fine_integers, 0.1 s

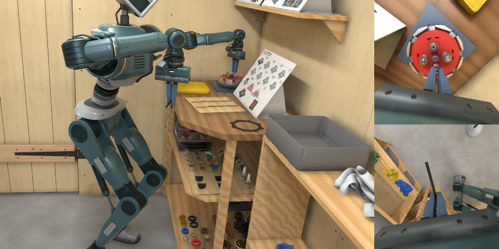R 381 -356 1027, 0 0 -100, -99 -13 0, 4. L 417 680 948, 0 0 -100, -75 66 0, 8. Base. Camera 758 -1472 1388, -25 90 -35, 95 30 7
38149,-35624,102663,23603,-20682,21,395,41749,68038,94756,12908,-28585,22,751,0,0,0

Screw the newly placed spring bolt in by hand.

38159,-35611,102678,23602,-20681,25,46,41720,68046,94672,5478,-30904,132,0,-12,-5,5
